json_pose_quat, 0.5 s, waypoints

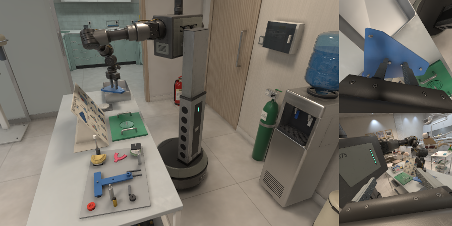R 377 -63 514, -51 85 -7, 86 51 -2, 110. L 349 408 157, 1 0 -100, -99 -11 -1, 39. Base. Camera -954 1242 749, 58 -66 -48, -75 -66 0
{"right": {"position": [0.377, -0.063, 0.514], "rotation": [0.597, -0.367, -0.633, -0.329], "gripper": 0.110}, "left": {"position": [0.349, 0.408, 0.157], "rotation": [0.004, -0.744, 0.668, -0.002], "gripper": 0.039}, "base": [0.000, 0.000, 0.000]}

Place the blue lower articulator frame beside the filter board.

{"left": {"position": [0.263, 0.380, 0.142], "rotation": [0.001, -0.629, 0.778, -0.002], "gripper": 0.001}}
